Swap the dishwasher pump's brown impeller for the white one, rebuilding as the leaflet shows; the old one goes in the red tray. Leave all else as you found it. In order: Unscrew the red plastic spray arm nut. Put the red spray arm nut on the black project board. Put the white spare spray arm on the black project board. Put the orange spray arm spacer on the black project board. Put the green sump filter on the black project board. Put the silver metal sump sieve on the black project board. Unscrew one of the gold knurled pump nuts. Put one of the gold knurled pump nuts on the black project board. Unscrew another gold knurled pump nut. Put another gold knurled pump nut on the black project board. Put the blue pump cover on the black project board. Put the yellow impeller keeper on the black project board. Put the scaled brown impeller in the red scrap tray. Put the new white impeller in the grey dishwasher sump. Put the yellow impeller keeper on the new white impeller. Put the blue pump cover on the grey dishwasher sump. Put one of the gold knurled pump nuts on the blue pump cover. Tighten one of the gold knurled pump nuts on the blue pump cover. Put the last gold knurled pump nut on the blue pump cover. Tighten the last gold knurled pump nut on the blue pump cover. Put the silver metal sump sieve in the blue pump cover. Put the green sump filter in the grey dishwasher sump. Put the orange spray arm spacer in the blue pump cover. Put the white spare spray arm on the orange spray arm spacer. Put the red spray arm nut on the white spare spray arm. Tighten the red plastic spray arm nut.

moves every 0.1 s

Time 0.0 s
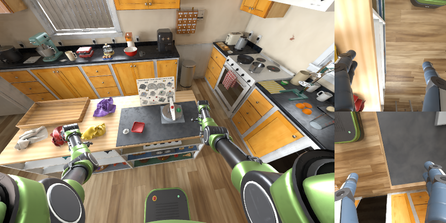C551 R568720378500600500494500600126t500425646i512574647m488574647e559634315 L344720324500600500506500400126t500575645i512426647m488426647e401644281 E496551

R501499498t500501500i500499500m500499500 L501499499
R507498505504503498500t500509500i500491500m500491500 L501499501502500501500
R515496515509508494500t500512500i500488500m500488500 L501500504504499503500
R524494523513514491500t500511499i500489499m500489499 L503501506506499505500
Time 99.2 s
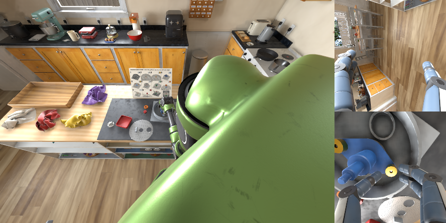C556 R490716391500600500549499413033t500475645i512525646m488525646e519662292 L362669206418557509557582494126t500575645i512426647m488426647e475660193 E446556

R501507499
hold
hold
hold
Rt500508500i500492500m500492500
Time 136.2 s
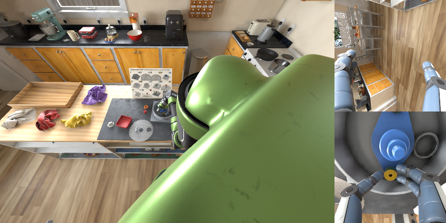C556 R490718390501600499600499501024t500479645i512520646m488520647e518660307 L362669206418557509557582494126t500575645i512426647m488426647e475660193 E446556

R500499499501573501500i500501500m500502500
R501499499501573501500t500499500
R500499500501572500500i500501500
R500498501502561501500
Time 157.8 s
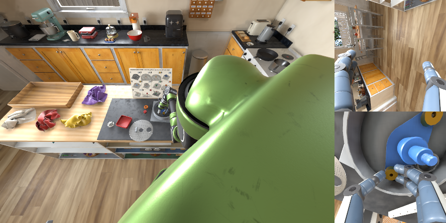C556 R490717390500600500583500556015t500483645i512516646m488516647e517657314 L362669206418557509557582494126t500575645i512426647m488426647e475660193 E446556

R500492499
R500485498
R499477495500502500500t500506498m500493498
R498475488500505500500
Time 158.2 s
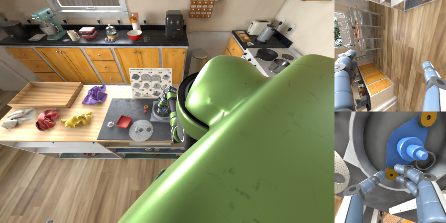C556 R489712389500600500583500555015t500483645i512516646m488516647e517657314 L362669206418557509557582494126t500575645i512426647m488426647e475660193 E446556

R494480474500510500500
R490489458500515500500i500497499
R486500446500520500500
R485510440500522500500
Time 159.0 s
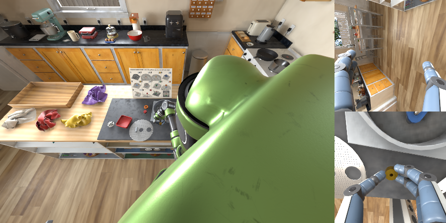C556 R483721365501600500598499518015t500483645i512516646m488516647e521662285 L362669206418557509557582494126t500575645i512426647m488426647e474661193 E446556

R500533496t500507498i500496499m500492497
R501522498t500508497i500495498
R501511499m500491496
Rt500505498i500497499m500493497
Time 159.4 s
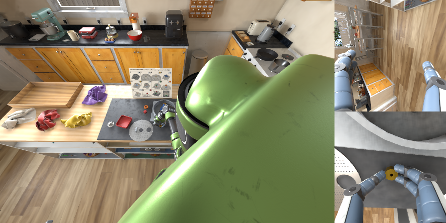C556 R483728364500600500599500513015t500484645i512516646m488516647e521662283 L362669206418557509557582494126t500575645i512426647m488426647e474661193 E446556

hold
Rm500494498
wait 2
Rt500503499i500499499m500497499
Rt500499500i500499500m500499500
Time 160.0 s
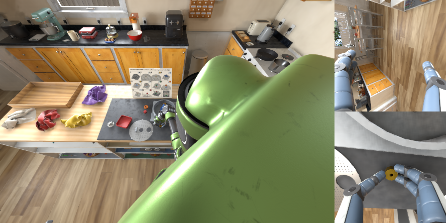C556 R483729364500600500599500513016t500483645i512516646m488516647e521662283 L362669206418557509557582494126t500575645i512426647m488426647e474661193 E446556

Rt500498500i500501500m500501500
Rt500497500i500503500m500503500
Rt500497500i500504500m500504500
Rt500495500i500507500m500507500
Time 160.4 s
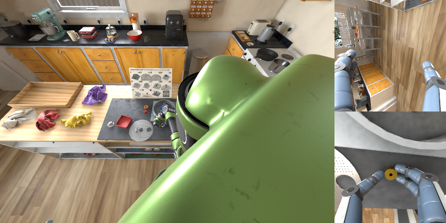C556 R483729364500600500599500513022t500480645i512519646m488519647e521662283 L362669206418557509557582494126t500575645i512426647m488426647e474660193 E446556

hold
Rt500496501
Ri500502501
Rt500499500
hold
R500498499
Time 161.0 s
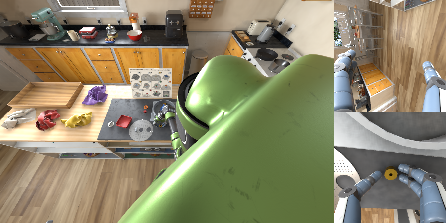C556 R483729364500600500599500513032t500475646i512525647m488524647e521662283 L362669206418557509557582494126t500575645i512426647m488426647e474660193 E446556

R500493499
R500484499
R501471502500504500500
R502457506500510500500
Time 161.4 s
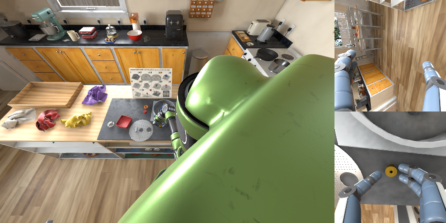C556 R483725364500600500599500512032t500475645i512525647m488524647e521662283 L362669206418557509557582494126t500575645i512426647m488426647e474661193 E446556

R504449517500516500500
R506449531500521500500
R508455545500524500500
R509462554500525500500
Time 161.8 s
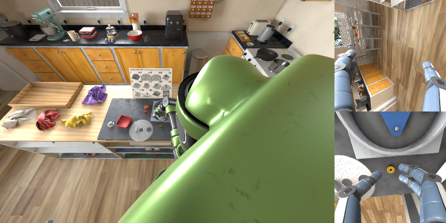C556 R484709373500600500600500491032t500475645i512525647m488524647e520662288 L362669206418557509557582494126t500575645i512426647m488426647e474661193 E446556

R510468559500525500500
R511472562500525500500
R511476563500525500500
R511478564501525500500
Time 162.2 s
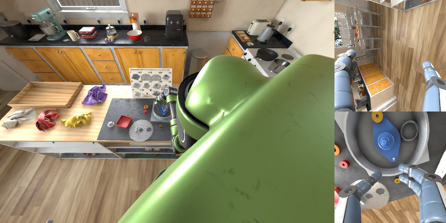C556 R487699393500600500593500463032t500475645i512525647m488524647e518660303 L362669206418557509557582494126t500575645i512426647m488426647e474660193 E446556

R511485563501525500500
R511494561501524500500
R509509551501522499500
R507525536501521499500
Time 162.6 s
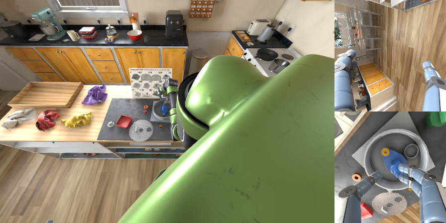C556 R490696411499600500581500442032t500475645i512525647m488524647e516656318 L362669206418557509557582494126t500575645i512426647m488426647e475660193 E446556

R504535521501517500500
R502535508501512500500
R501526502
R501515498
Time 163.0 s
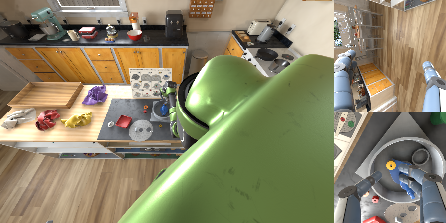C556 R491706418500600500569500428032t500475645i512525647m488524647e516655320 L362669206418557509557582494126t500575645i512426647m488426647e475660192 E446556

hold
R500502498
R500500499
hold
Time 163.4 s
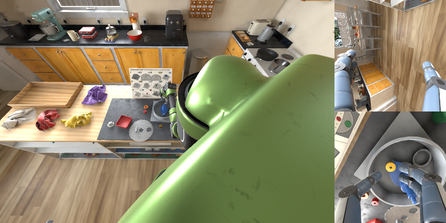C556 R492709418500600500568500427032t500475645i512525647m488524647e516655320 L362669206418557509557582494126t500575645i512426647m488426647e475660193 E446556

R500500499
R500505499
R500511499
R500517499
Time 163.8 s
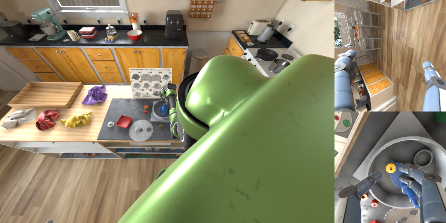C556 R491712419500600500569500427032t500475645i512525647m488524647e516655320 L362669206418557509557582494126t500575645i512426647m488426647e475660193 E446556

R500520499
R500518499
R500513499
R501507499
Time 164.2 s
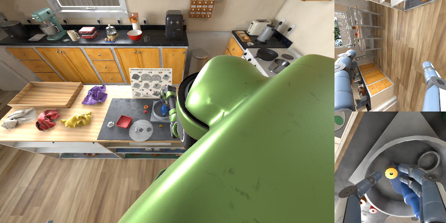C556 R491717419500600500569500427032t500475645i512525647m488524647e516655320 L362669206418557509557582494126t500575645i512426647m488426647e475660193 E446556

hold
hold
hold
R500499499t500504500i500495500m500495500
Rt500508500i500492500m500492500
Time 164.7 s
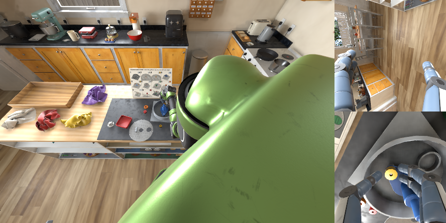C556 R492718419500600500569500427028t500477645i512522647m488522647e516655320 L362669206418557509557582494126t500575645i512426647m488426647e475660193 E446556

Rt500505499i500496499m500496499
Rt500502500i500497500m500497500
Rt500504500i500495500m500495500
hold
R500499499500499500500t500500501i500498500m500499500
R500499499500496500500t500506498i500495498m500494498
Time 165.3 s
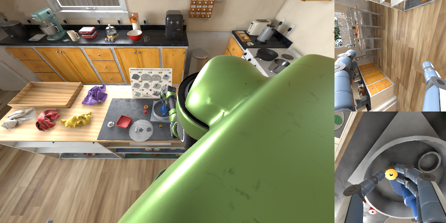C556 R491718419500600500569500427019t500481646i512517647m488517647e516655320 L362669206418557509557582494126t500575645i512426647m488426647e475660193 E446556

R500499499500491500500t500513495i500490496m500490496
R500499499500484500500t500517492i500487494m500486494
R500499499500475500500m500487495
R500499498500461500500t500516493i500486495m500486495
